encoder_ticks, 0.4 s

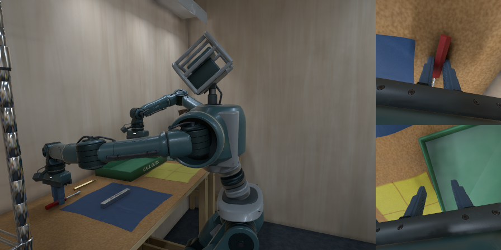R joints 119 36 -119 105 -69 72 -20, 448 -144 121, 1 4 -100, 98 -18 0, 50. L joints 84 24 -92 51 -91 83 -71, 613 216 12, 0 0 -100, 99 -15 0, 19. Torso joints 349. Base. Camera -114 898 434, 26 -95 -14, -96 -26 -2
3407,2453,689,3238,1268,2863,1824,50,3009,2319,998,2630,1011,2997,1237,19,349,0,0,2048

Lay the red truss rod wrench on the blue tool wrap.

3407,2453,689,3238,1268,2863,1825,50,3017,2323,1000,2640,1013,3005,1242,9,349,0,0,2048
